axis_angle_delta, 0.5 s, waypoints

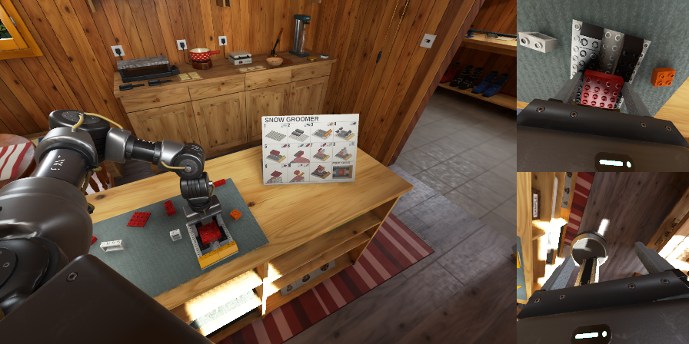R 460 -305 381, 0 0 -100, 0 -100 0, 110. L 412 393 53, 0 0 -100, 84 -55 0, 73. Base. Head 28 42. Camera 124 39 689, 66 35 -67, 47 -88 0

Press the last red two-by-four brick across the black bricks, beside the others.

right position: 0.0 0.0 0.0
left position: 0.1 1.2 2.2; rotation: 0.00 -0.01 -1.00 4.8
base: 0.0 0.0 0.0
head: -0.1 0.0
